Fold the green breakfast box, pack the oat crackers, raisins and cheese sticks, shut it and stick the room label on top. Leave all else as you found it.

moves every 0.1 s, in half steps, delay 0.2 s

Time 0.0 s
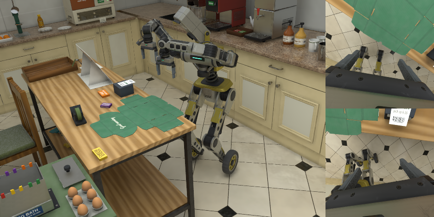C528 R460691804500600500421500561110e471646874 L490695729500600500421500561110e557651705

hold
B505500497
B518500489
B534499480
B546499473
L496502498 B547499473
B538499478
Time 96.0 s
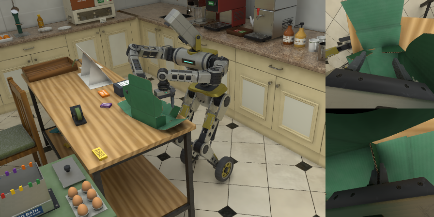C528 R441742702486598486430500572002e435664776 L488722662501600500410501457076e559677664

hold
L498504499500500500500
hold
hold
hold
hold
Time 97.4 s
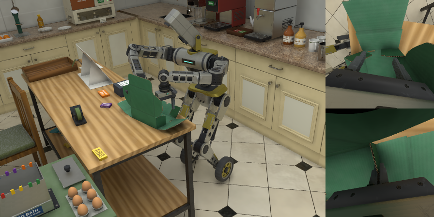C528 R441742702486598486430500572002e435664776 L488724661500600500410500455076e559678664

L499528497
L498526499
L498524499
hold
hold
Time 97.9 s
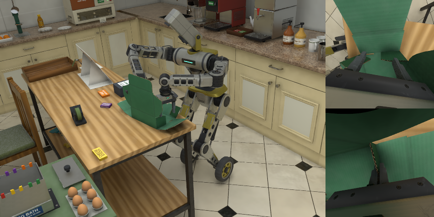C528 R441742702486598486430500572002e435664776 L488729661498600499410498456075e561680663

R502508501501500498528
R504494502
R502470501
R505456504
R507432508
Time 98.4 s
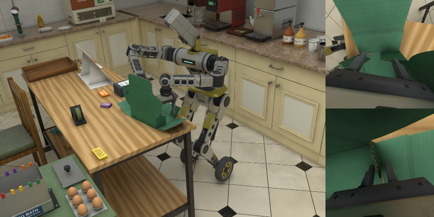C528 R442741703486598486430500572030e435663777 L488729661497600499410497456075e561680663

R514408513
R523404531499500502500e508442539
R532424549496500505500
R541464562495500506500
R544500566496502505500
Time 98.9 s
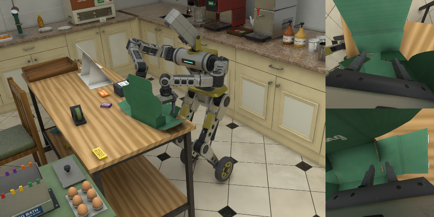C528 R447718710485598484430501572030e436651786 L488729661497600499410497456075e561680663

R530512543498502504500
R513510520
hold
hold
hold
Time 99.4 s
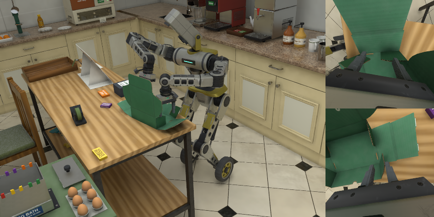C528 R454718720481597482431500572030e435648793 L488729661497600499410497456075e561680663

hold
hold
R498504495
hold
R497504496
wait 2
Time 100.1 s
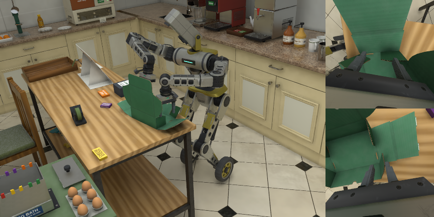C528 R454719719482597482431500572030e435649793 L488729661497600499410497456075e561680663

R496516498500498500522
R496532498
R496542498
R497542496e498510490
R497540496
R499536497
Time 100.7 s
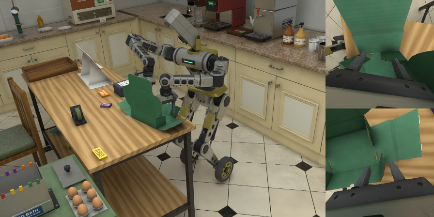C528 R453725719482597482430500572052e434651791 L488729661497600499410497456075e561680663

R498526499
R499516497
hold
hold
hold
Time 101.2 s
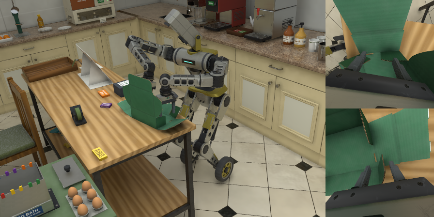C528 R453732719482597482430500572052e434653789 L488729661497600499410497456075e561680663

R503502495500500500494
R507502490
R511502487500500500494
R511502487
R508502488501500498494
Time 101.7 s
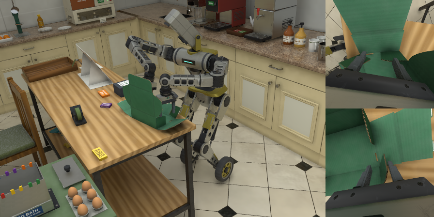C528 R455732718481597482430500572041e434653788 L488729661497600499410497456075e561680663

R503502490502500496500
R494504488510500489494
R487508485519500483500
R482514482525500476494
R480518481526500475500
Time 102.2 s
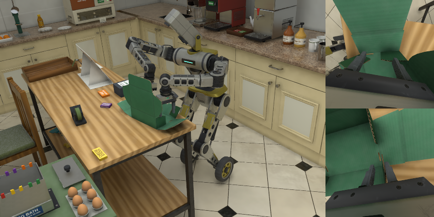C528 R454733715491599491430500572023e435656784 L488729661497600499410497456075e561680663

R481520484526500475494
R483522485523500476500
R485526486519500478494
R486528487517500484500
R490528489511500492497
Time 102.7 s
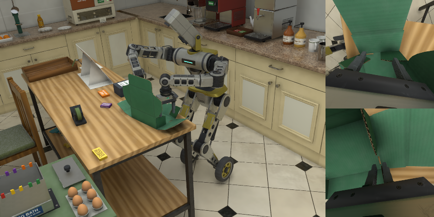C528 R450737711511599510430501572011e435667775 L488729661497600499410497456075e561680663

R492526489504500497500
R493524492500500500497
R494522495e503502493
R495514496e503500495
hold
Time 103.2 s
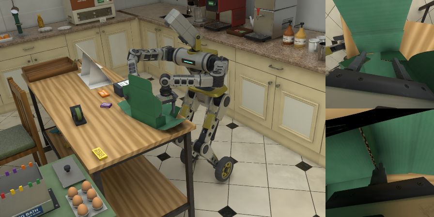C528 R448744709515598514430500572000e436671771 L488729661497600499410497456075e561680663

hold
hold
R498496499500500500532
R500490500
R502484501499500502500
R503480504495500506500
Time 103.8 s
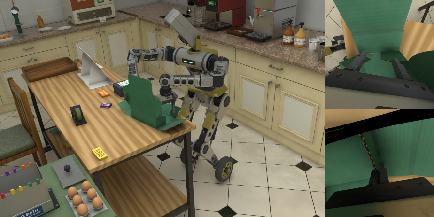C528 R448743709515598514430500572031e436671771 L488729661497600499410497456075e561680663

R507472508487500514500
R513466515480500519500
R518466522475500524500
R524472525475500524500
R524482523480500519500
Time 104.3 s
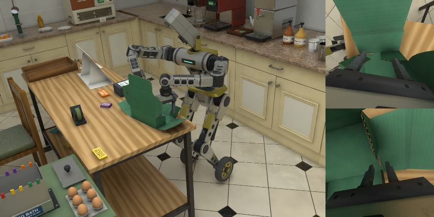C528 R451735713501600500430500572032e434661780 L488729661497600499410497456075e561680663

R518490518486500515500e507466523
R511496510491500509500
R505498504496500505500
hold
R498502499
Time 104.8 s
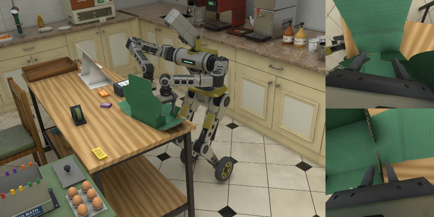C528 R456732717488598487430501572032e435654786 L488729661497600499410497456075e561680663

hold
hold
R499502497500500500494
hold
R499502497500500500494
hold
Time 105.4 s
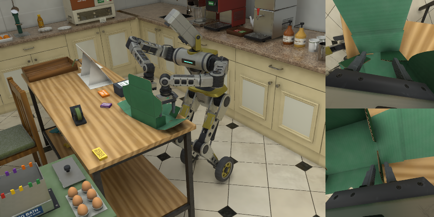C528 R456732717488598487430501572020e435654786 L488729661497600499410497456075e561680663

R498502499503500499494
hold
R499502497500500500495
hold
R498502499500500500497
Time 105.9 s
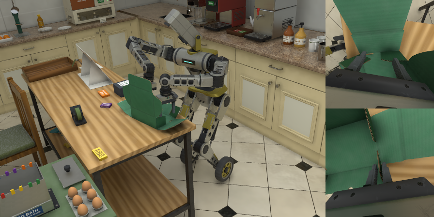C528 R456732717488599488430500572008e435654786 L488729661497600499410497456075e561680663

R498502499
R499502497500500500497
hold
R496504494505498494500
R491506487511500486504
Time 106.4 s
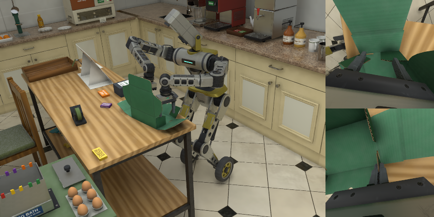C528 R456732717487598488431500572002e435654786 L488729661497600498410497456075e561680663

R485510481519500480500
R480516477519500478500
R479522474519500480500
R479528474518500482500
R482532478515500483500
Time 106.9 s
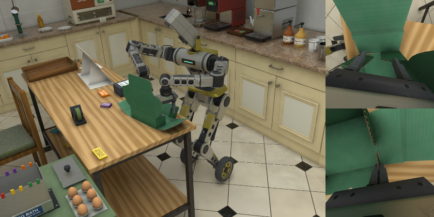C528 R452734713507600507430499571003e435661779 L488729661497600498410497456075e561680663

R485536481511502487504
R489538486506502492500
R493540488
R495540491
R497540492
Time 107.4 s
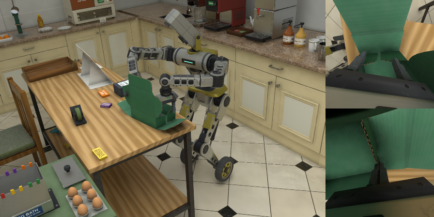C528 R449739710515598515430500571003e437669771 L488729661497600498410497456075e561680663

R500536496
hold
hold
hold
L498518499511494487500
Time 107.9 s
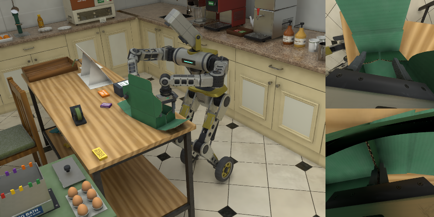C528 R448741709515598515430500571003e437671770 L488729661497600498410497456076e561680663

L496512498516488481500
L494512499514478480500
L493514501511470483500
L494516504507464486500
L494520504501462489500
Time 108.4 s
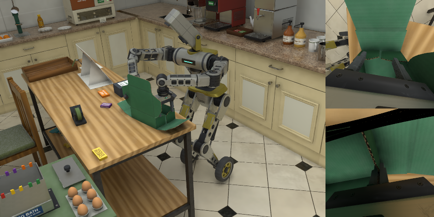C528 R448741709515598514430500571002e437671770 L486727662506600507419509442075e555679665

L497524501495474497500
L502528496491488505500
L503528495493496505500
L502526496496498503500
hold
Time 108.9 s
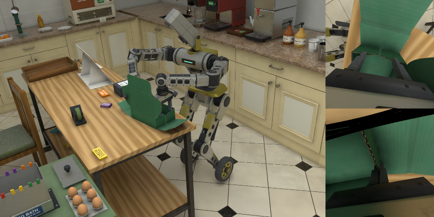C528 R448741709515598514430500571002e437671770 L485728663500600501428501431075e556679665

R504524500
hold
hold
R501510498501502498538 L503524495502498496494
R499498497 L503526495
R496482494e504484500 L500528496
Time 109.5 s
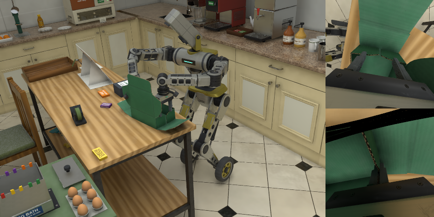C528 R448741709515598514430500572005e437671770 L486728663500600500428500431072e557679664

R493460492
R490436489500500500500 L499526497
R484420488
R477422502495504502500
R469438523488510503500
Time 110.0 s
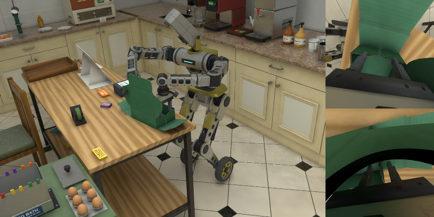C528 R446726707515598514431501572040e438665770 L485728663500600501428500430070e557679665

R459460549480516504500
R451482565476518504500e456478619
R441502571482516500500e461496612
R434516568488512497500e470514594
R429526564493510497500e477524580 L498526499
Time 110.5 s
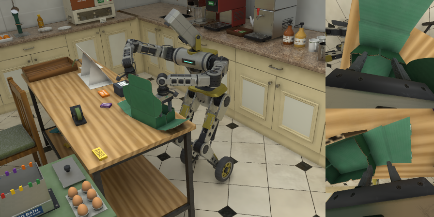C528 R435719721513599496440511579040e430659794 L485728663500600500428500430070e557679664

R427528563493510497500e483526576
R427530563495508497500
R427530563495508497500
R429528559494510495500
R436526554495510497500
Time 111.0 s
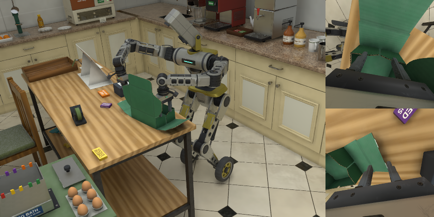C528 R415726740515598487448519583040e426666815 L485728663500600500428500430070e557679665

R458518535496506498500
R480508515
R493504501
hold
hold
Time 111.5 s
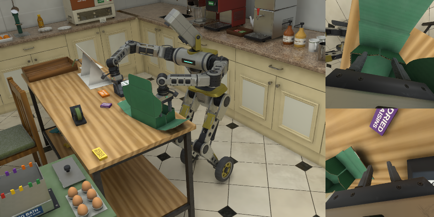C528 R408729747516597483452522585040e425670823 L485728663500600500428500430070e557679665

hold
R500530496500494500539
R501560494499490502500e496514494
R502568492499490502500e496512489
R503556488
R513534482498498499500
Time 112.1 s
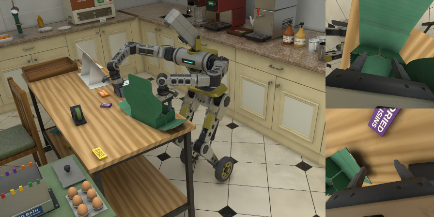C528 R408739746516597484447522582079e425672821 L485728663500600500428500430070e557679665

R521514475497498496500
R525492472494500495500
R523480471491500491500
R526470470493500492500
R526462468495500496500
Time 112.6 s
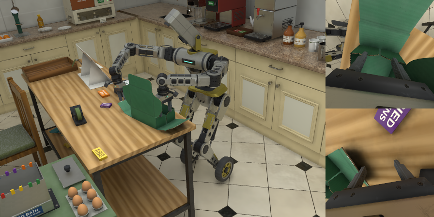C528 R413740741520596479447528580079e424673819 L485728663500600500428500430070e557679665

R532452462500496500500
R538442454503492504500
R545440444506488510500
R551442436512484517500e516448421
R554452430518482522500e526442404
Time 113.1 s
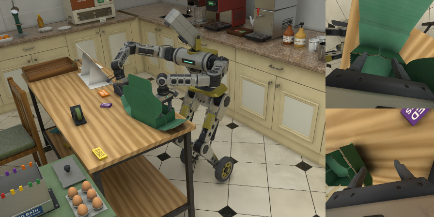C528 R422726731519596480442527577079e425668811 L485728663500600500428500430070e557679665

R556464429522482524500
R563478428519488520500
R562492432516494517500
R556506438507498508500
R548520447501500503500
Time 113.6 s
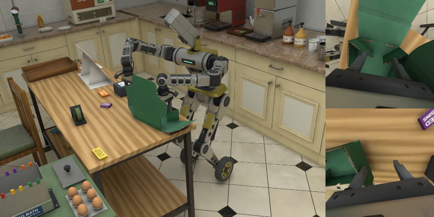C528 R435717715501600501431500572076e433656787 L486728661500600497430498428070e557679664

R538530458 L497522510
R526530473
R520532481
R512534484e506508483
R506538487496500505500
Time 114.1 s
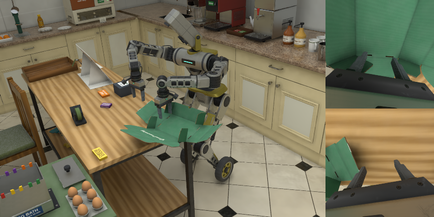C528 R444724705501600500431500572079e437659776 L485731663501600501429501430069e557681664

R499540488489500510500
R493542488483500516500
R487540485480500519500
R485540484479500521500
R484538488478500523500
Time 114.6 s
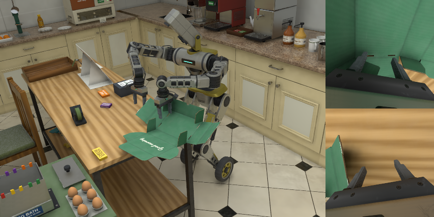C528 R443735701488599488431500572079e437660776 L485731663501600501429502430069e557681664

R482534491479500521500
R483530494482500518500
R488530497489500510500
R496528500e503502495
R499522502e503502495
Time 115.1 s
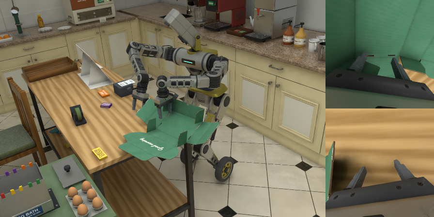C528 R439743700474593474431500572079e436661776 L485731663501600501429502430069e557681664

R500514500e500506496
R500508500
hold
hold
R493494505500500500460 L503510504
R482478514500500500460 L505518504
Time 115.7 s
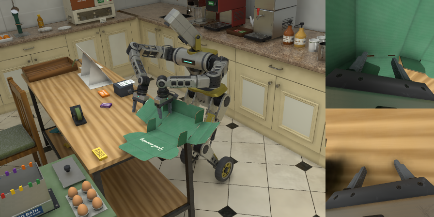C528 R439746700473593474431500572080e436661776 L485731663501600501429502430069e557681664

R463448526500500500462 L507526508500498500500
R449426537 L507530508
R438418546501500498500 L507536508500496500500
R435420546 L506538505500496500500
R433426547505500494500 L505536504499496502500
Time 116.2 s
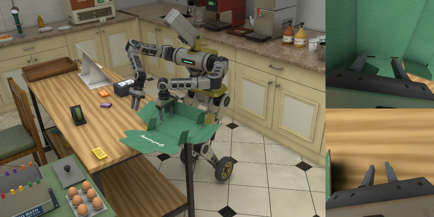C528 R429732708473593474431500572030e433656789 L487738665501600501430502429069e559684664

R429432550511500492500 L503530504
R426434551511500490500 L501522503
R426434551511498490500e500492533 L502516501
R426436553511498490500e502490523 L503514499
R430440548511500492500 L503516499
